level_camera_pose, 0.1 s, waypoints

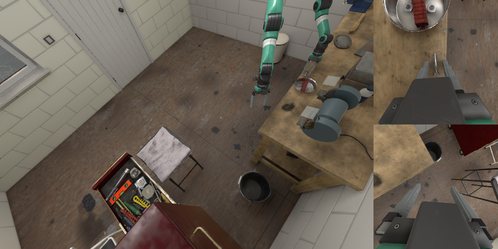R 292 938 616, -8 94 -34, -97 -16 -20, 80. L 761 1089 971, -24 91 -35, -81 0 58, 35. Base. Camera 1106, -18 86 48, 98 21 0
R573734404492594466403484480080 L690772493476591465419500558035 B500500500

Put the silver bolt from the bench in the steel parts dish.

L690772493476591465419500558000
